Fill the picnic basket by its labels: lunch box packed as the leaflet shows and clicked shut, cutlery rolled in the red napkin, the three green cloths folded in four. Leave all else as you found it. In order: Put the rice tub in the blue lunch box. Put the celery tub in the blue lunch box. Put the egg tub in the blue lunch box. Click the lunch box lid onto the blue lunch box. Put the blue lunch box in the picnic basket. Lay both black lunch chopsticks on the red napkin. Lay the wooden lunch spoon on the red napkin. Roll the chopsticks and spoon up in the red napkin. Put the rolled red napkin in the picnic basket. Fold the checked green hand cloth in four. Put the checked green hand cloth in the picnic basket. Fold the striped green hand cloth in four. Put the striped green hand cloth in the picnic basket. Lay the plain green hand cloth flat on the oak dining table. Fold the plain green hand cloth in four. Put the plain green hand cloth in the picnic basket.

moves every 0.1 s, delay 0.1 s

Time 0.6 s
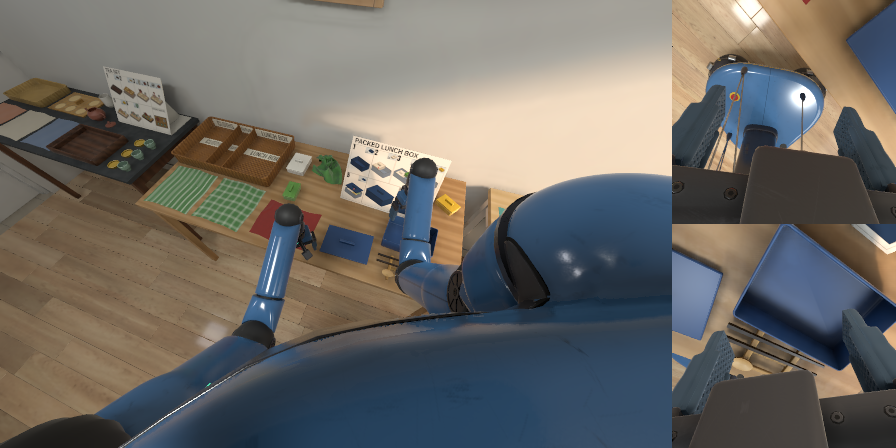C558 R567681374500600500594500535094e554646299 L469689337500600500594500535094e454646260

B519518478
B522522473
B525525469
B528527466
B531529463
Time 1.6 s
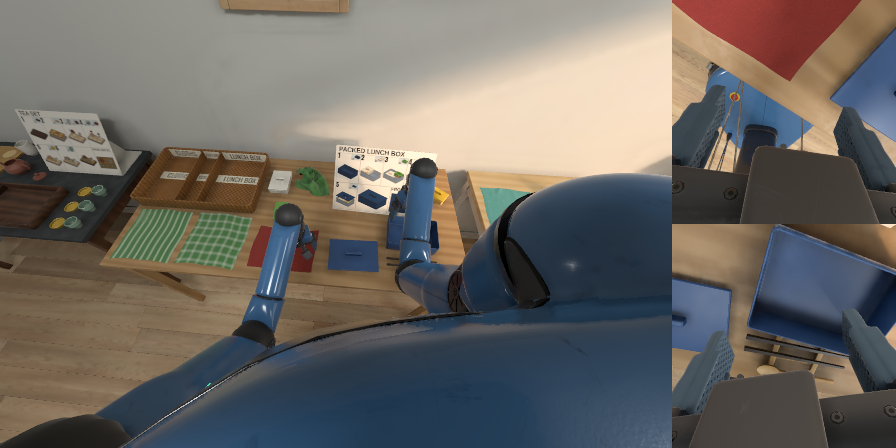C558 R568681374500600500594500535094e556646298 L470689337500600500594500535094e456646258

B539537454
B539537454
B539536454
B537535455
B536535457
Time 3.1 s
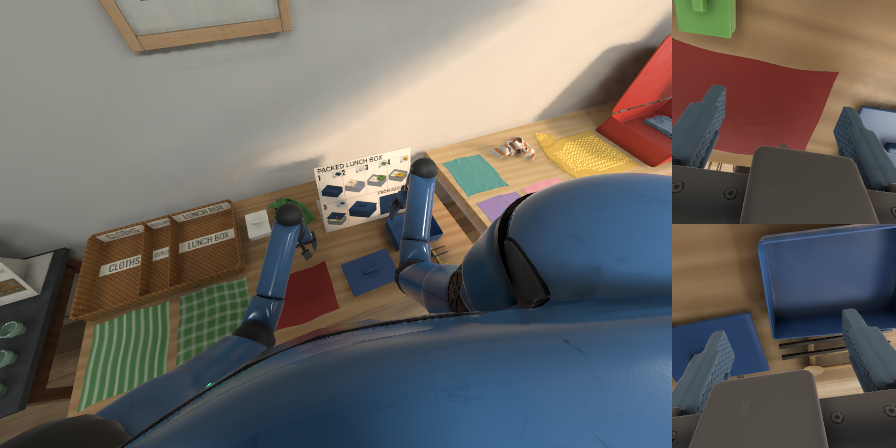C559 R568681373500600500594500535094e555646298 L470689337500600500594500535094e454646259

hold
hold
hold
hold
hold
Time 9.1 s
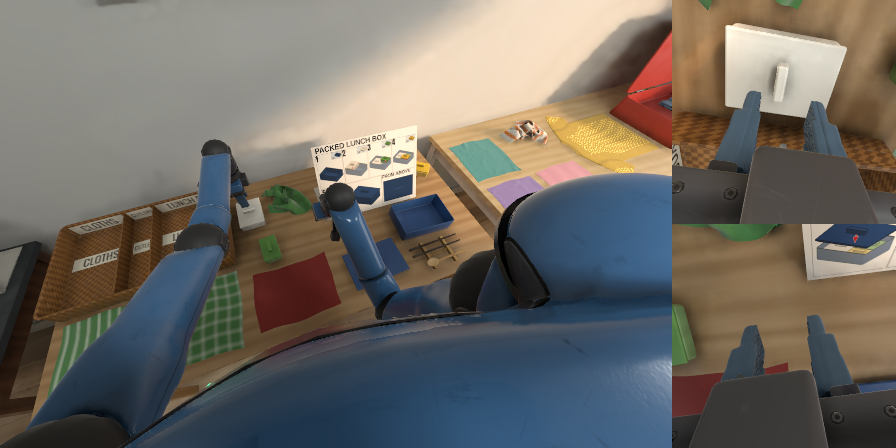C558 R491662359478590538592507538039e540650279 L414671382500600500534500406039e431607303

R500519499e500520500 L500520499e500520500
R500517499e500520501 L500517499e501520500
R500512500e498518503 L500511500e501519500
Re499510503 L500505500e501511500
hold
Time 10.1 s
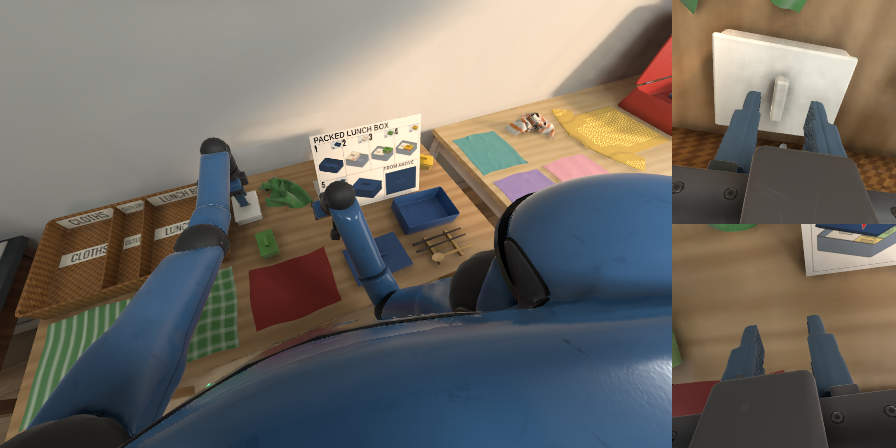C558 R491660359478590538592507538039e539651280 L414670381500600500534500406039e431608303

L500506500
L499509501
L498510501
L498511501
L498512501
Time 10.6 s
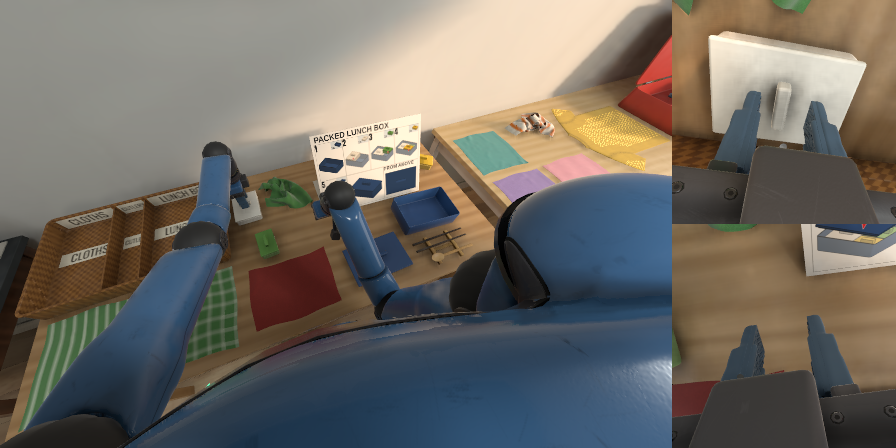C558 R491660359478590538592507538039e539651280 L414674382500600500534500406039e431607304

L498510501500500501500
L499508500
L500505500500500500500
hold
hold
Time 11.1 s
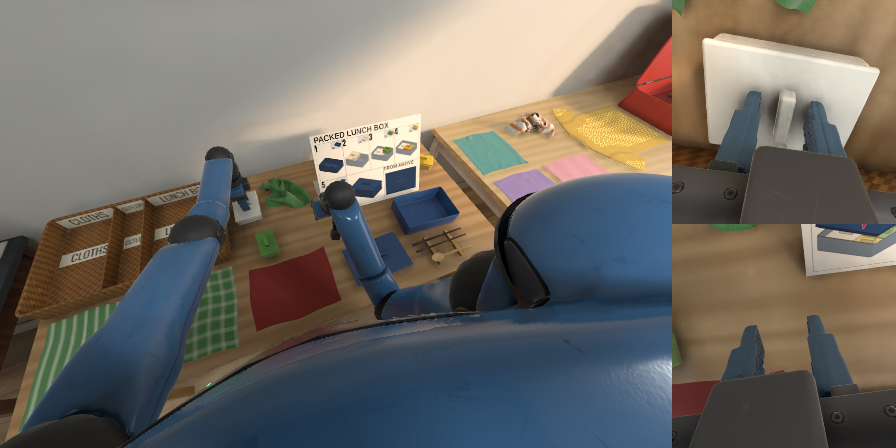C558 R491660359478590538592507538039e539651280 L413678382500600500534500406039e430603306

L500501500500500500461
hold
hold
hold
hold
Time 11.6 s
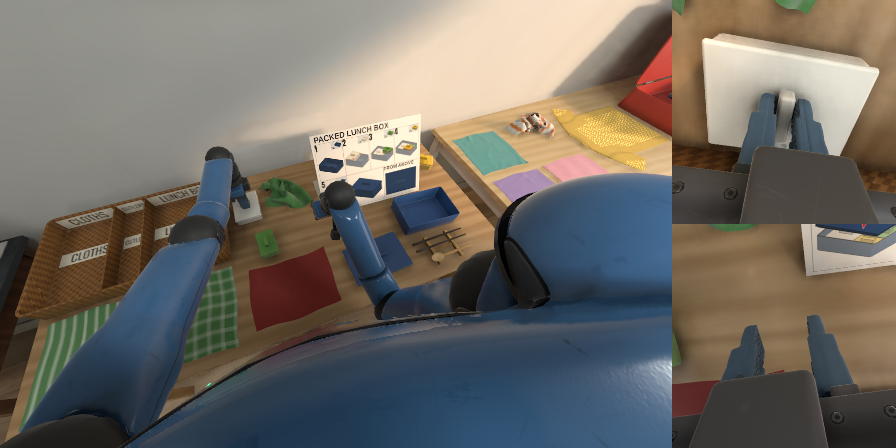C558 R491660359478590538592507538039e539651280 L413678382500600500534500406012e430603306

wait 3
R500499500 L500500500
R500493500e500494500 L500495500e500491501
R500485500e500485500 L500486500e500482502
R500478500e500479500 L500476500e500479500
R500474499e499478502 L500471499e500481499
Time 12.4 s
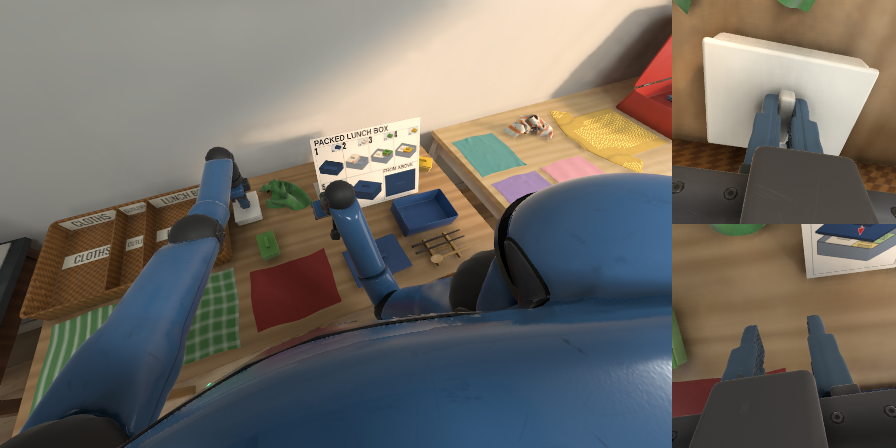C559 R491660359478590538592507538039e539652279 L413679382500600500534500406012e430604305

R500473499e499479502 L500471499e500482499
R500477499e500479501 L500476499e500480500
R500479500e501479500 L500478500e500478500
R500482500e501480498 L500480500e500477501
R500488500e502482497 L500486500e500477503
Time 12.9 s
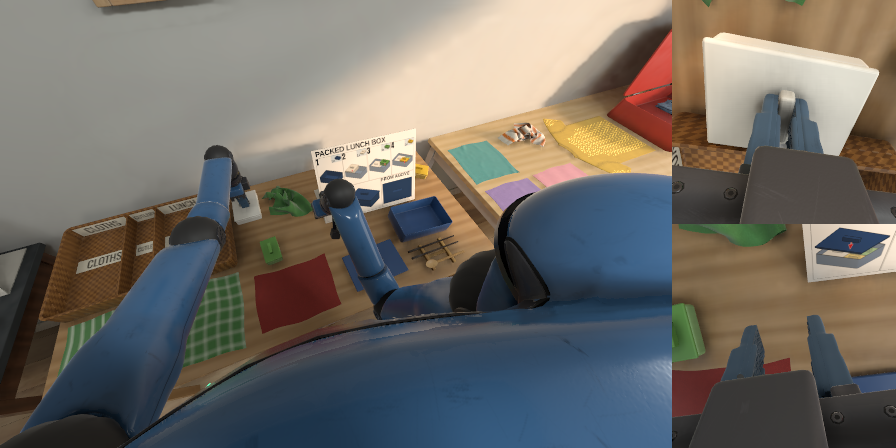C558 R491659359478590538592507538039e539652280 L413677382500600500534500406012e430605305

hold
R501499499
hold
hold
hold
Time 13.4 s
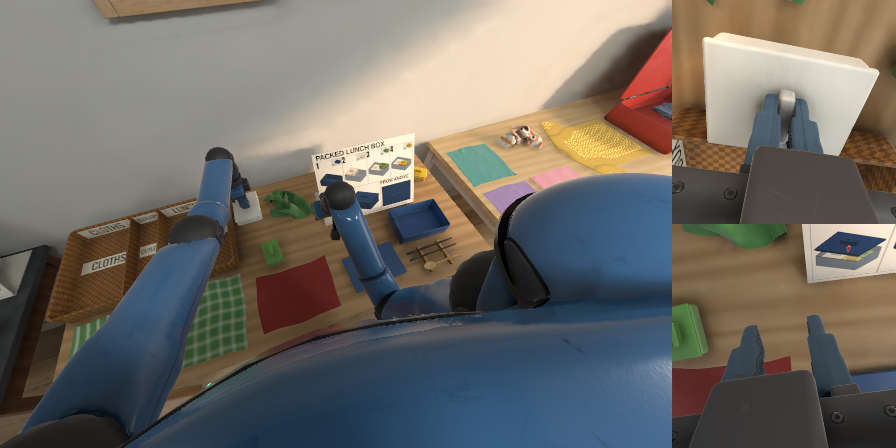C558 R491661359478590538592507538039e539651280 L413679382500600500534500406012e430603306

R492502496498499500500 L497492493
R484504494497499499500 L494486485
R479506492496500497500 L491486479
R475507491495500496500 L489486478
R472508490494499496500 L487487478
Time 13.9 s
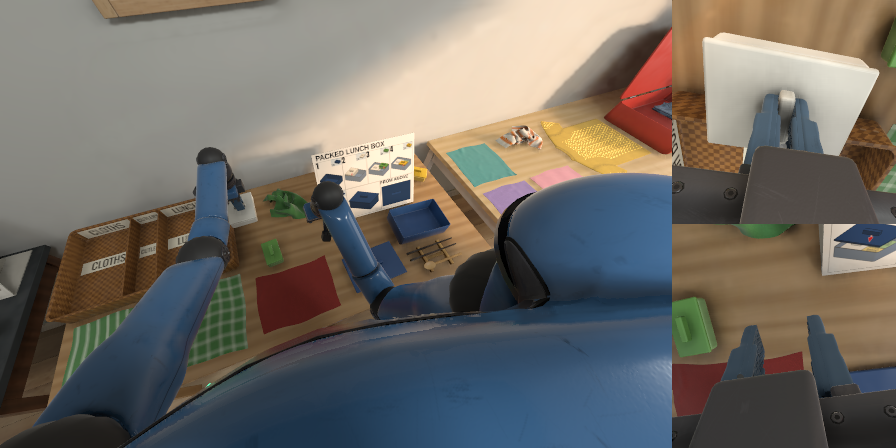C558 R482663356481593532592506538039e535650283 L409673374500600500534500406012e430617297

R470509489493499497500 L485490478
R469509489492499497500 L483494477
R468509488492499496500 L480496475499501500500
R468509488493499496500 L477496473500502500500
R469509488493498496500 L475496471500502500500
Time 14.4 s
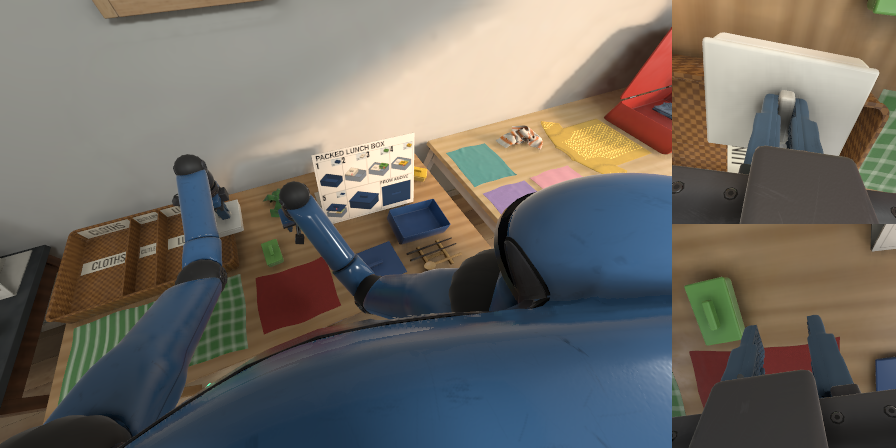C559 R466668350487597519592505539039e526647288 L400670362500600500533500406012e427624289

R470509488493498496500 L476496470
R471508489493499497500 L477496472499501500500
R474508491494499497500 L478497474
R477508492494499497500 L480497477500501500500
R481510493495500498500 L486497482
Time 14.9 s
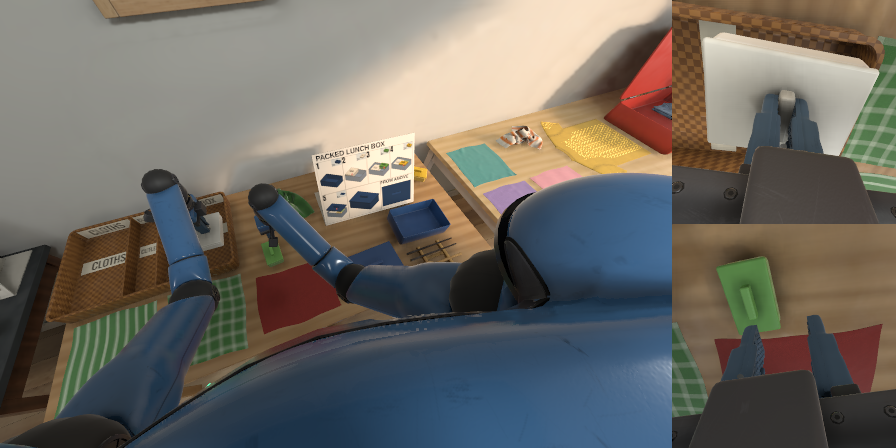C558 R450674345495600506591503540039e514641293 L387669347500600500531500405012e422631279

R484513494498500499500 L494497492
R487517496499500499500 L499499498
R490519497498500499500
R491520497498500499500
R490520497499500498500
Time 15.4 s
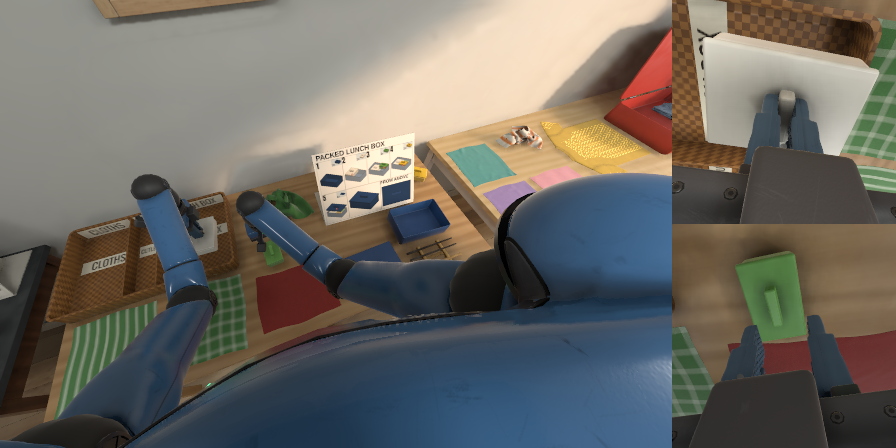C558 R442683342498600501592501540039e507637295 L385668344500600500531500405012e421633276

R492515498
R496506499
R500501499
hold
hold
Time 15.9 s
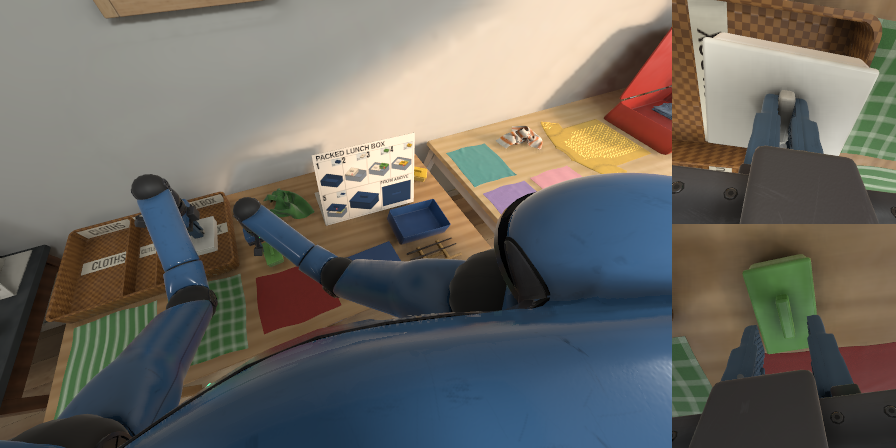C558 R440688342500600500592500540039e505635295 L385668344500600500531500405012e421633276

R500499500
hold
hold
R500498500
hold
hold
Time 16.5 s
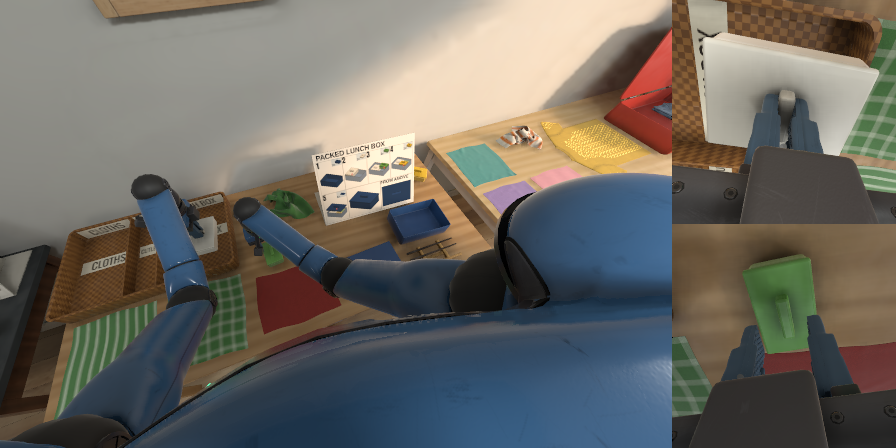C558 R440688342500600500592500540039e505635295 L385668344500600500531500405012e421633276

hold
R500504499
R500508499
R501511500
R501513500
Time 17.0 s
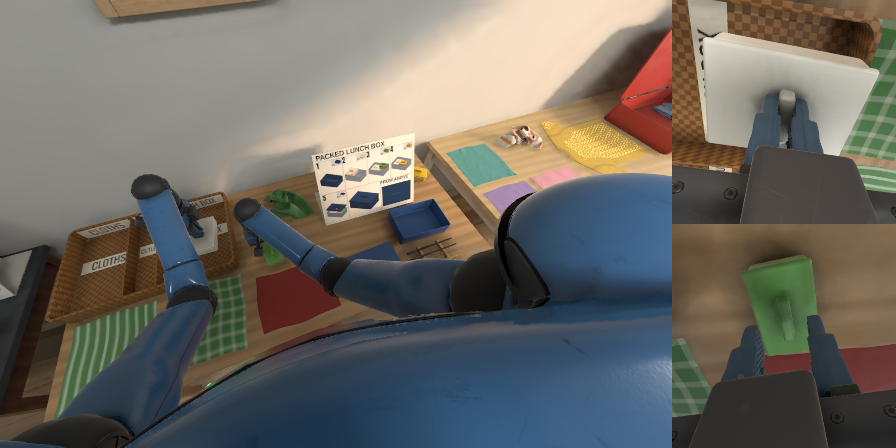C558 R439690342500600500592500540039e505635295 L385668344500600500531500405012e421633276

R501514500
R500513500
R500511499
R500508499
R501504500
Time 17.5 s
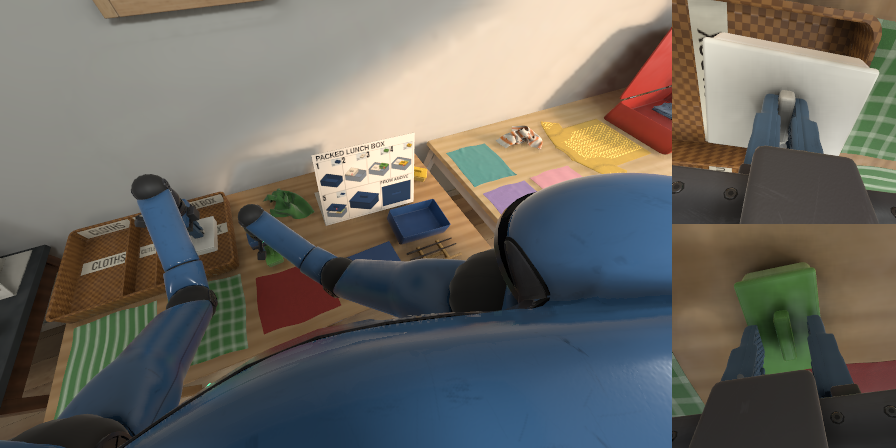C558 R440698342500600500592500540039e505635295 L385668344500600500531500405012e421633276

R501501500
hold
R500500499500500500461
hold
hold
hold
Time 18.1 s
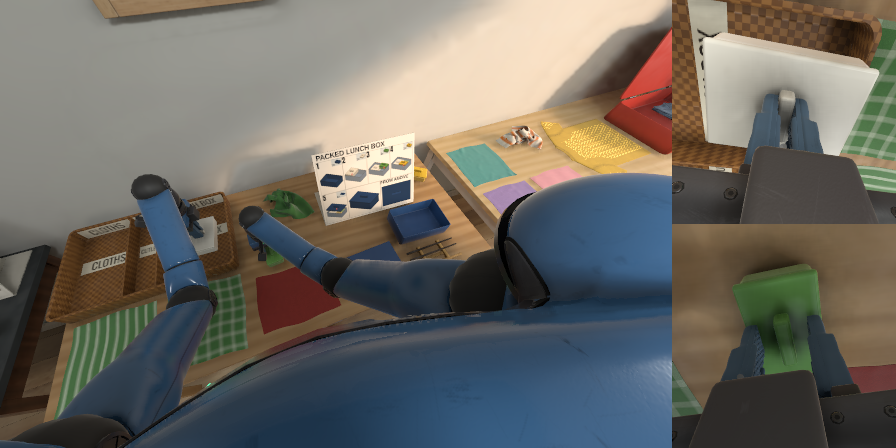C558 R440698342500600500592500540027e505635295 L385668344500600500531500405012e421633276

hold
R501500500
hold
hold
R501488500500498500500 L502498500
R502476500500496500500 L504499501
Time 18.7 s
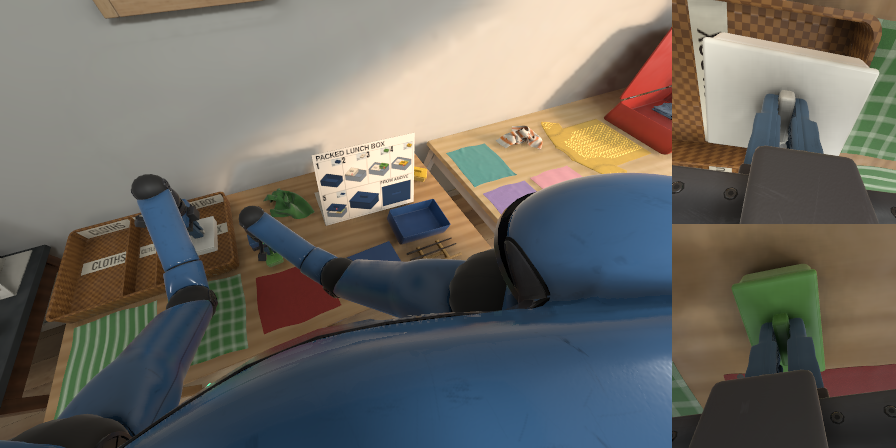C558 R440698342500600500591500541012e505636295 L385668344500600500531500405012e421633276

R504471501500496500500 L505499501
R507473501500495500500 L506499501
R512477502501492501500 L508499502
R517481504503488502500 L512500503
R521483505504486502500 L517501505
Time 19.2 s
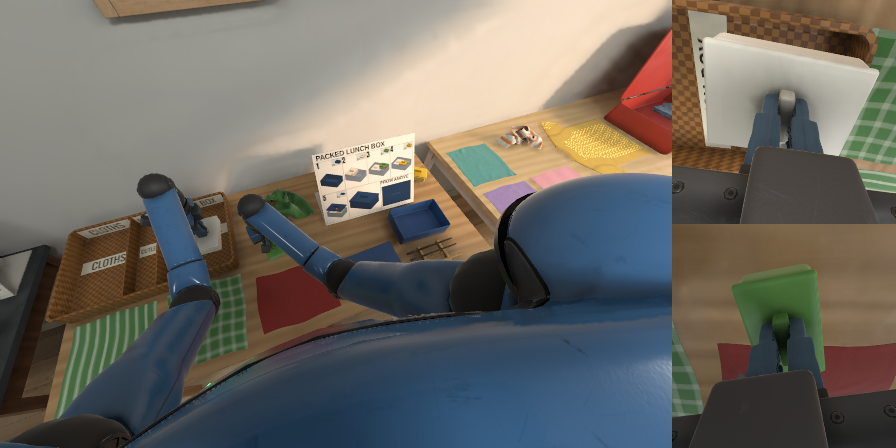C558 R444684343498600502586501552012e508637295 L388669345500600500531500405012e422633277

R523484505504486501500 L521501506
R524486506504486501500 L525501507
R524488506504486502500 L528501507
R524492506503488500500 L529502508
R525495508502490499500 L531503508500501500500
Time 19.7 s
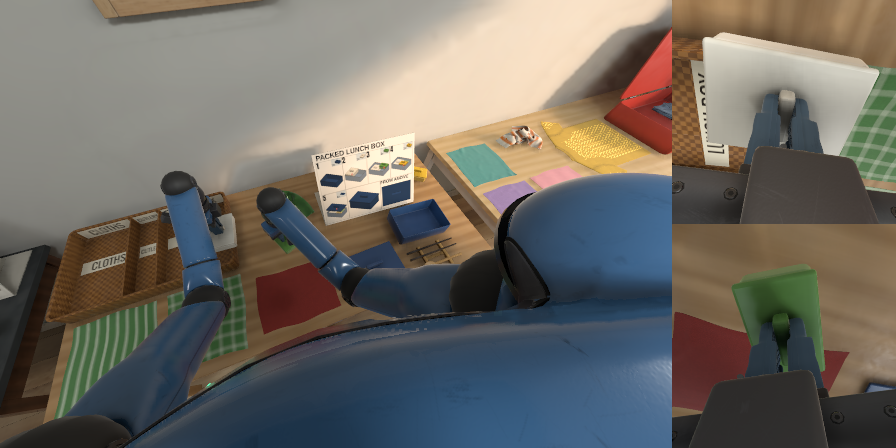C558 R457677346493599508568499573012e517643291 L401670349500600500531500405012e428635277

R527497509502490498500 L531503508
R528499509502490498500 L530502508
R530499510502489498500 L530501508
R532499510502488498500 L531502508
R533499511502487498500 L530502507
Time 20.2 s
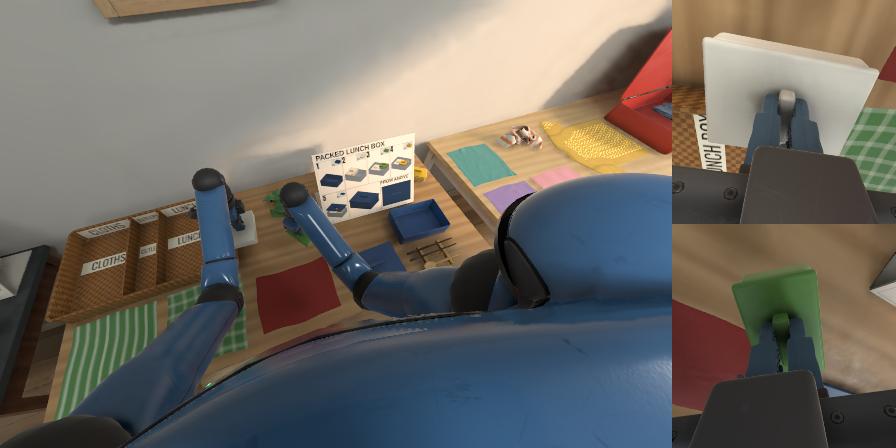C558 R472676351494599511552494585012e525646290 L418673354500600500530500405012e435635278

R535499511502487497500 L529501506
R536499512503487497500 L529501505
R536499512503486497500 L529501503
R536498512502486497500 L529500502
R537498512502486498500 L530500501
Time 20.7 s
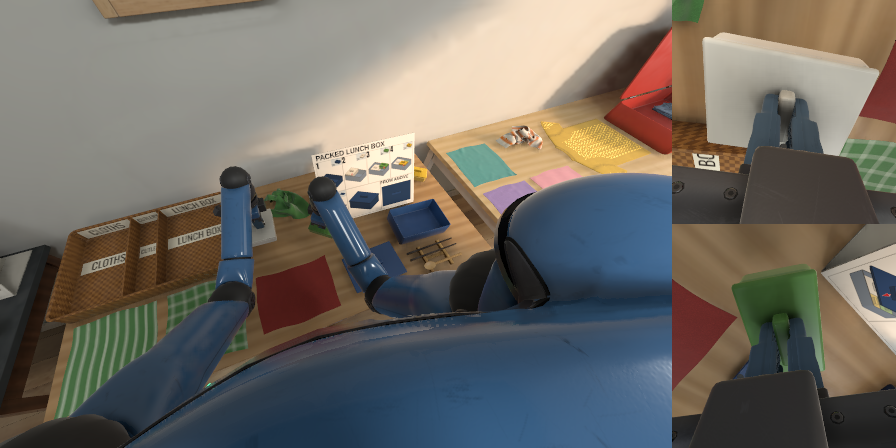C558 R494676359496599514525488596012e535648288 L436674357500600500530500404012e443635280

R537499513503486498500 L531500501
R536499512503486497500 L533500501500501500500
R535499512503487497500 L534500501
R534499512502487497500 L534500500
R533499511502487497500 L534501500
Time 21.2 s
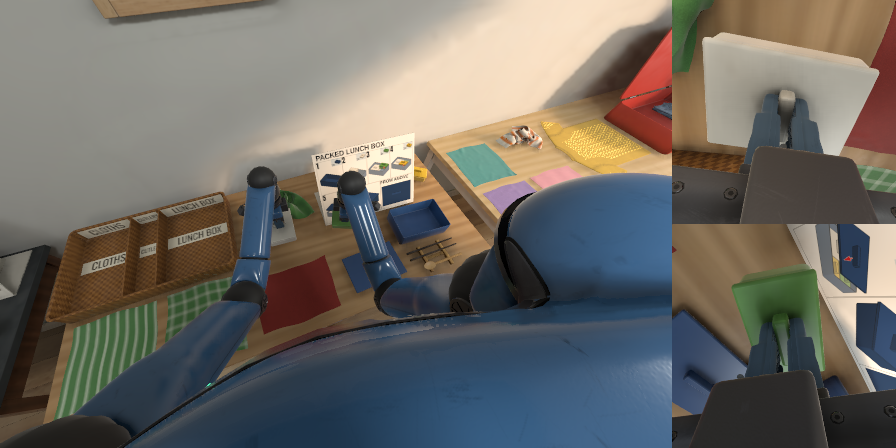C558 R514675366496598517498483599012e541649287 L455675358500600500529500404012e451635280

R532498510503488498500 L533501501
R531498510502489498500 L532500501
R529499509502489498500 L530500500
R526499509502490498500 L528500500
R523499508502491498500 L525500501500501500500
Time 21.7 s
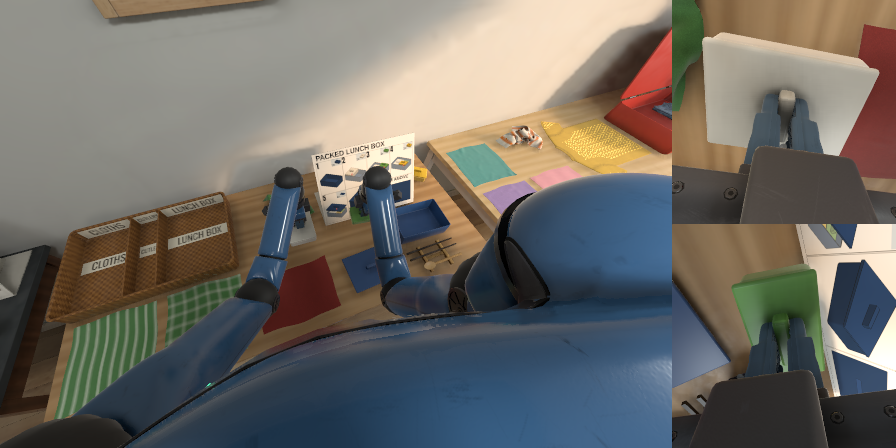C559 R531675372495598520476480595012e545649288 L472676358500600500529500404012e458634281

R514499504 L515499501
R505499501
hold
L499499499
hold
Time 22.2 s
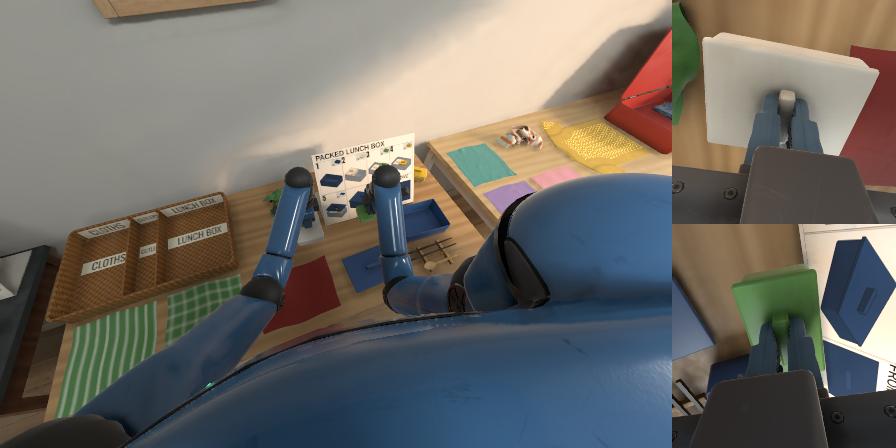C558 R534675373495598521471479593012e546649288 L476676359500600500528500404012e460633282

hold
B500499500
B499495500
B497489500
B496482500
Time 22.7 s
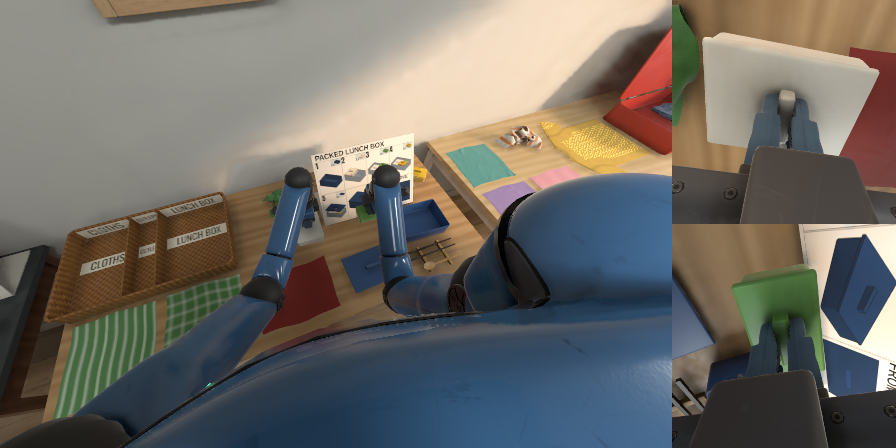C558 R535675373496598521471479594012e547649288 L476676359500600500528500404012e461633282

B495477501
B494472501
B493467500
B492462501
B491459501
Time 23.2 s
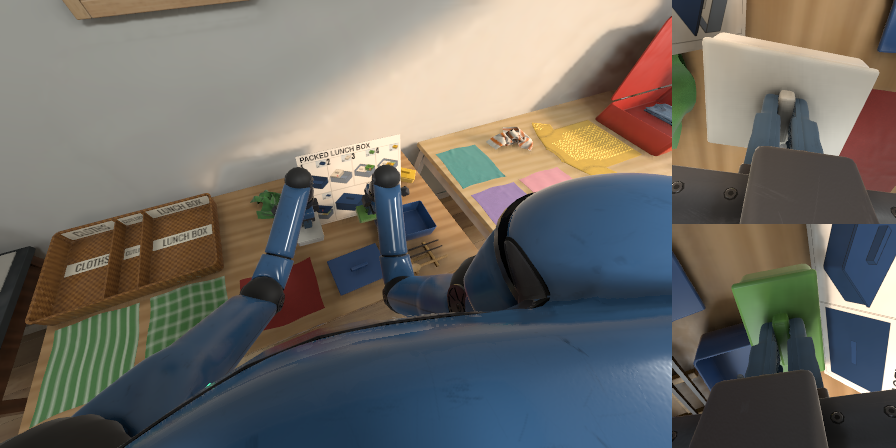C558 R534675373495598521471479594012e544649288 L476676359500600500528500404012e458633281

B490456501
R501499499 B489453501
B489450501
B489449501
B489449501
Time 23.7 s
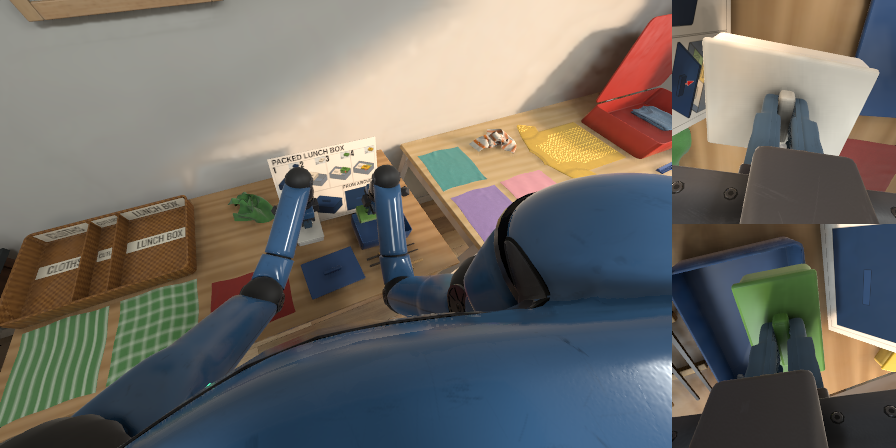C558 R534675373495598521471479593012e543649288 L476676359500600500528500404012e457633282

B488449501
B489448501
B489450501
B489452501
B490455501
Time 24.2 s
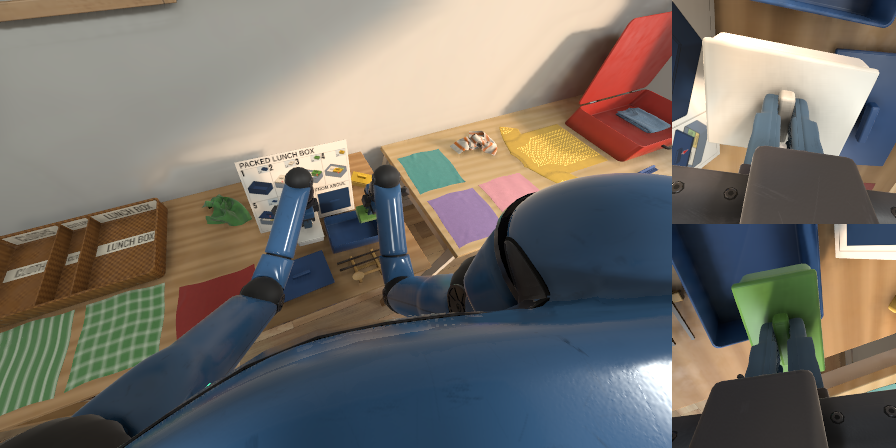C559 R534675373495598521471479594012e543649288 L476676358500600500528500404012e456633281

B491458500
B492462500
B492466501
B493471501
B495476500
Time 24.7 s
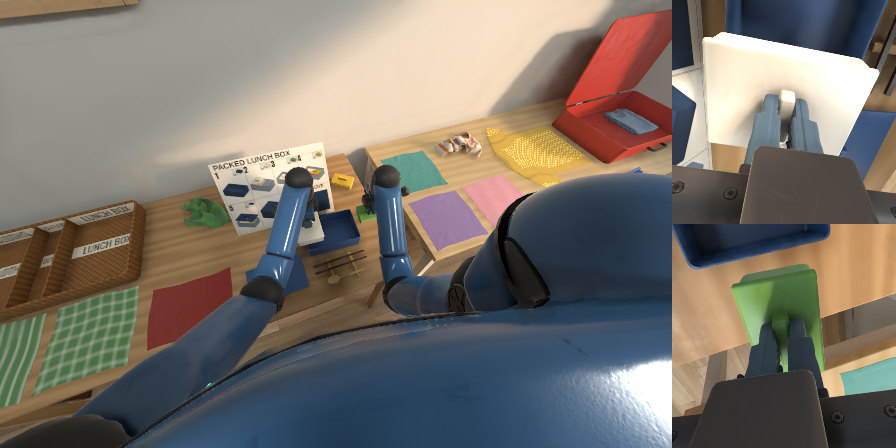C559 R534675373495598520472479594012e545649288 L476676358499600500528500404012e459633282

B496481500
B497487500
B498493500
hold
hold
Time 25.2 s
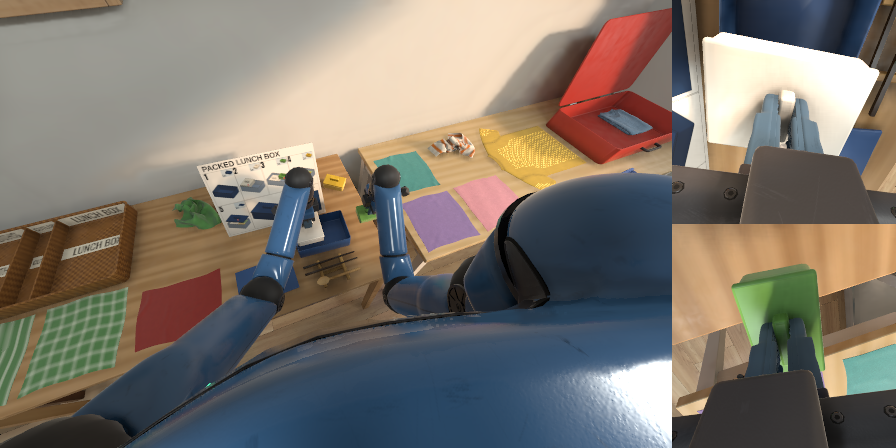C559 R534675373495598520472479594012e545649288 L476676358499600500528500404012e459633282

hold
hold
hold
L501502500
L500506499
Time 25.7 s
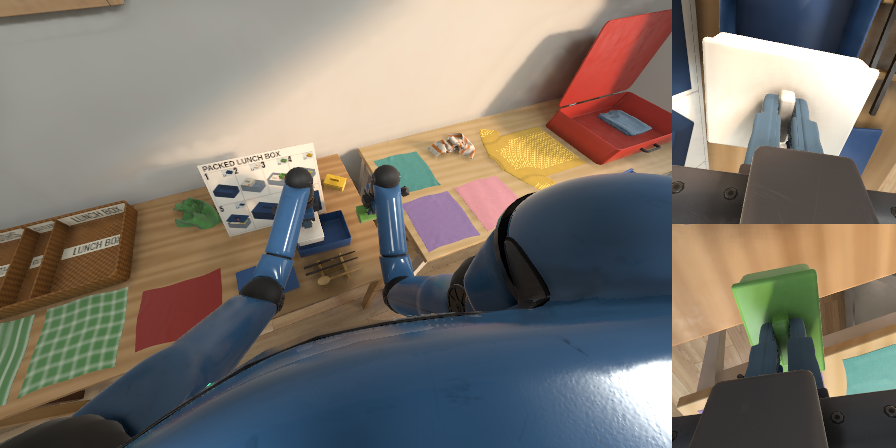C559 R534675373495598521471479594012e545649288 L476677359500600500528500404012e459633282

L499509499
L499510499
L500511500
L500512500
L500511500
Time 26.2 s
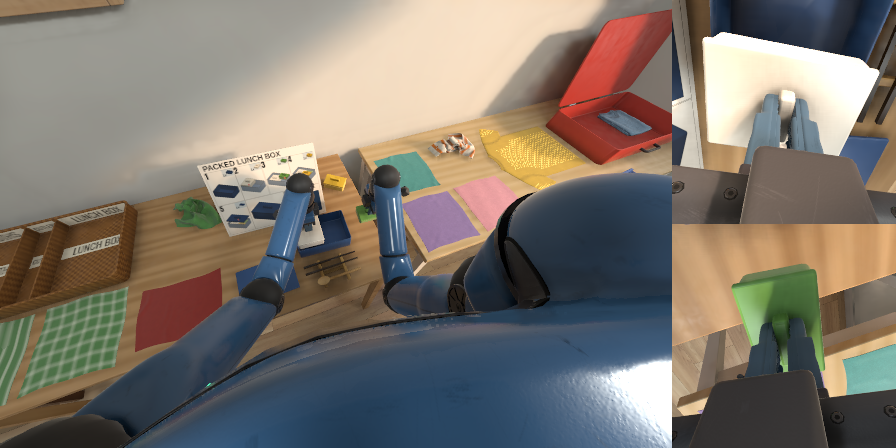C558 R534675373495598521471479594012e546649288 L476683359500600500528500404012e459633281

L500510499
L500508500
L500507499
L500503500
hold
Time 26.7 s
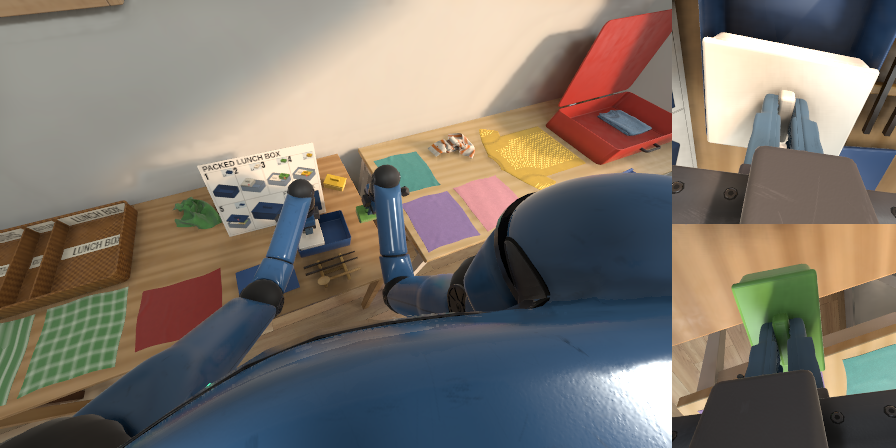C558 R534675373495598521471479594012e546649288 L476689358500600500528500404012e459634280

hold
L500498499500501500500
hold
hold
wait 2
L500502500
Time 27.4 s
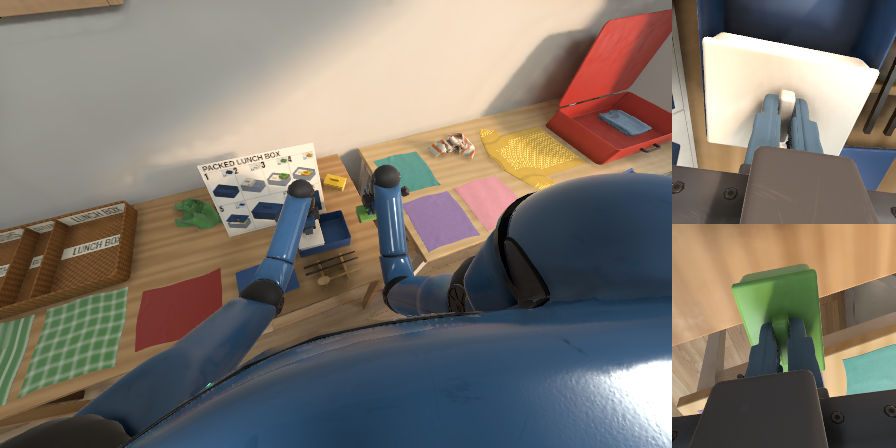C558 R534675373495598521471479594012e546649288 L476689358500600500527500404012e459634280

L500504500
L499506499
L499507499
L500509499
L500509500
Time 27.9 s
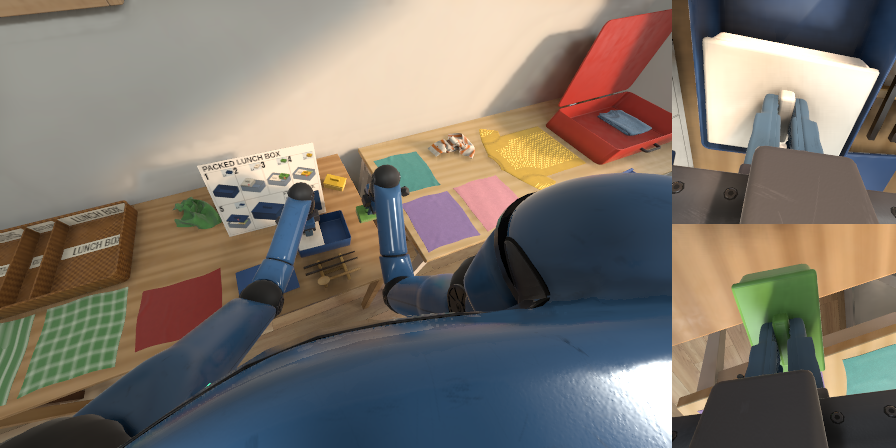C558 R534675373495598521471479594012e546649288 L476693358500600499527500404012e459634280

L500508500
L499507499500499500500
L499506499
L500505499
hold
